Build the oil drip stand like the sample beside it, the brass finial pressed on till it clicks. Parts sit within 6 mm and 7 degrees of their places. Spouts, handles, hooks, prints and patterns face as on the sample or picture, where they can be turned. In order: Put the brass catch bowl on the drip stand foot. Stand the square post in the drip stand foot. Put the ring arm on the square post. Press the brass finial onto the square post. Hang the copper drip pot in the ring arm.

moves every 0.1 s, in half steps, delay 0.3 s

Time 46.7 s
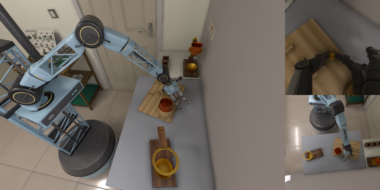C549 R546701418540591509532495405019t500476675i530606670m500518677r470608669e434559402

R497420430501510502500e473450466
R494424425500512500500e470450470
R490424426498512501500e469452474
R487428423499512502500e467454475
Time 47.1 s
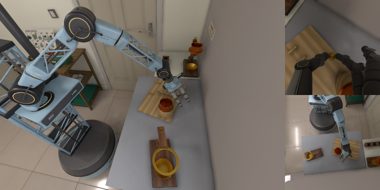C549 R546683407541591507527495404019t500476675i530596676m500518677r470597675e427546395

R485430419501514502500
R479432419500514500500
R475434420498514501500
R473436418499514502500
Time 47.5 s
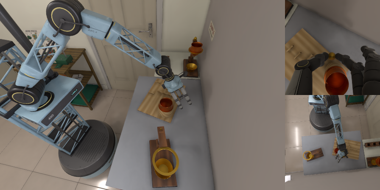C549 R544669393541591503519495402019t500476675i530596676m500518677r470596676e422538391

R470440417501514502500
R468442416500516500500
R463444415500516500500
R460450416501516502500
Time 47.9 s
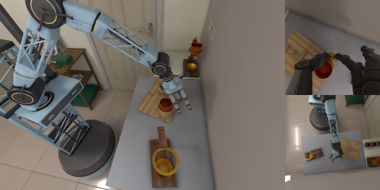C549 R539655376541591499509495401019t500476675i530596676m500518677r470596676e414529386

R457454413501516502500
R452460412501518502500
R448466413501518502500
R446474412499518502500
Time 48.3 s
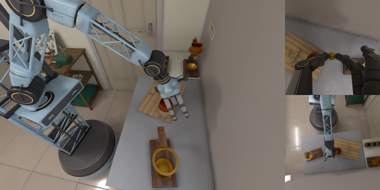C549 R531643358541591495497496400019t500476675i530596676m500518677r470596676e405521381

R442484413499518502500
R441496418500518500500
R444506427500516500500
R456514446501512502500
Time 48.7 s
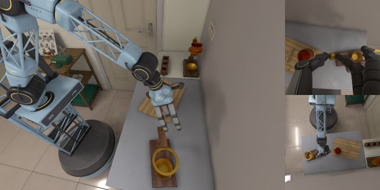C549 R520636339539592490484496401019t500476675i530596676m500518677r470596676e397515377

R470516465
R485514484
R494510494498502501500
R499506498
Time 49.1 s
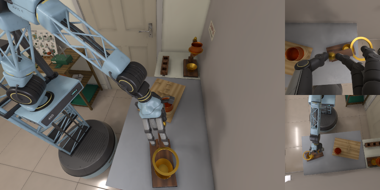C549 R508636324538592486473497404019t500476675i530596676m500518677r470596676e392512373

R501504502
hold
R500500500
hold
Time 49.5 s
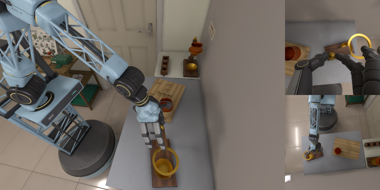C549 R507639322537592485472496404019t500476675i530596676m500518677r470596676e393512372

hold
hold
R501502502502500499500
R501504502504500499500
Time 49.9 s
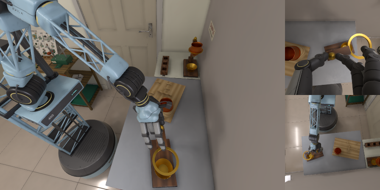C549 R506639322537592485472496404019t500476675i530596676m500518677r470596676e393512372

R500508500504500499500
R500510500i500499500m500468485r500499500
R501512502
R501512502
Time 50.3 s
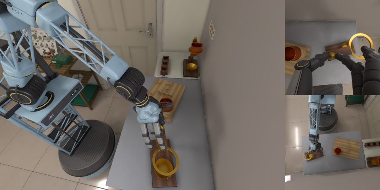C549 R507640322537592487472498404019t500476675i530596676m500518677r470596676e393512372

R498512501
R498510501
R498512501
R500516500
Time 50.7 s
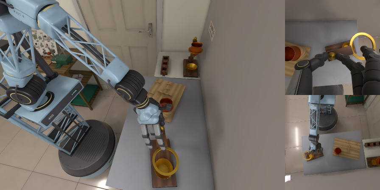C549 R507642322538592487472498404019t500476675i530594676m500518677r470594676e394513371

hold
hold
R500506500
R500498500
R500496500
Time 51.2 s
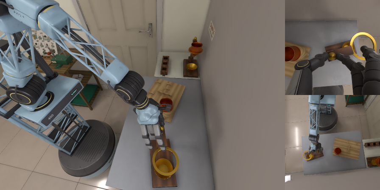C549 R507643322538591487472498404019t500476675i530594676m500519677r470594676e394513370

hold
hold
R500496500
R500494500
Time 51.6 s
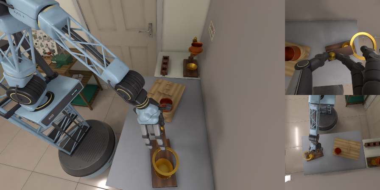C549 R507643322538592487472498404019t500476675i530594676m500519677r470594676e394513371

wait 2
R500498500t500511496m500483494
R500500500t500501500m500499500
Rt500499500m500501500
hold
Rt500499499m500500499
Ri500502499m500500499r500502499
Rt500495500i500504498m500505500r500504498
Rt500491501i500515492m500511500r500516491
Rt500488501i500517491m500514500r500520489
Rt500487500i500516490m500513500r500516490
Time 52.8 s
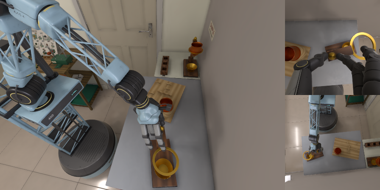C549 R507642322538592487472498404024t500474675i530595676m500521678r470595676e394513371

R496486499t500487500i500514490m500511500r500512492
R494468502t500487500i500512491m500510500r500510492
R491458511499498498500t500488500m500511500r500508494
R491460526500496494500t500488500i500504496m500511500
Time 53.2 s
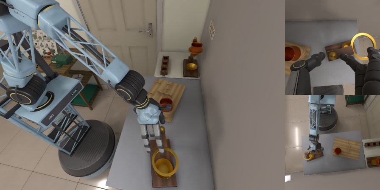C549 R507642322538592487472498404049t500463676i530612667m500535678r470614666e394513371

R489468552498496488500t500488500m500512500r500502498
R485474580499494482500t500487500i500502498m500512500
R486488603499492475500t500487500m500512500
R489506606499492471500m500509500r500504496
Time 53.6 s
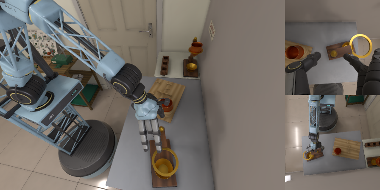C549 R505635325540591488473499404075t500449676i530624658m500548678r470624657e388509372

R494526604498492471500t500495500r500503497
R500540602498492473500t500499500
R503554599497492476500
R505562591495492478500r500503497
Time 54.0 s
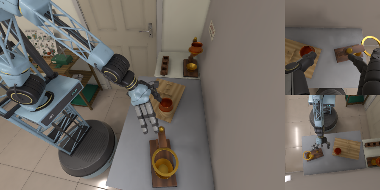C549 R503632344555583489478501402103t500435676i530623659m500562678r470621660e377504376

R508572587496492480500e560530511
R512578580497492482500r500503497e575540519
R513582571495492483500r500503497e584550520
R513582563495492483500r500503497e587556519
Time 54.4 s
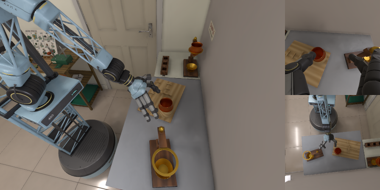C549 R504643365569571490484501401106t500435676i530623658m500563678r470620661e381505377

R510570547497494484500r500506494
R510552533500494485500
R507530517
R506516506
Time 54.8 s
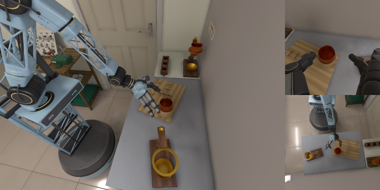C549 R508660381578562491489499401106t500434676i530623658m500563678r470618663e398515381

R504506501
R502506499
hold
R500500500
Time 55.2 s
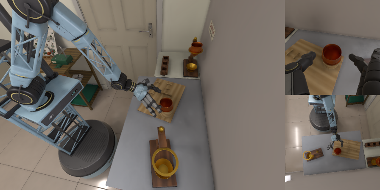C549 R510668385582556492492499400106t500434676i530623658m500563678r470619662e407522382

hold
hold
R510514497t500501500i500502498m500499500
R522528495t500504500m500496500
R530538495t500505500m500495500
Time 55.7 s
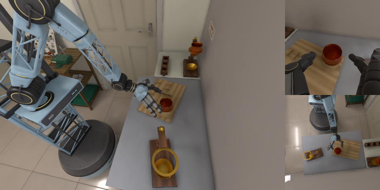C549 R510668385582556493492499400106t500434676i530623658m500563678r470619662e408523382

R530538495499502498500i500502498m500495500
R524532497m500495500
R520526498t500502500m500495500
R518522497t500502500m500495500
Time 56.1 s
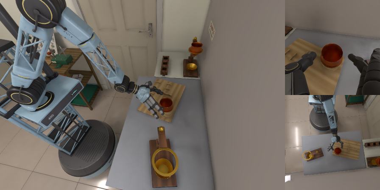C549 R514673385582557493492499400100t500437676i530623659m500560678r470619662e413527382

R516518497t500503500m500495500
R510512499t500504500m500495500
R502504501m500495500
Rt500504500m500495500
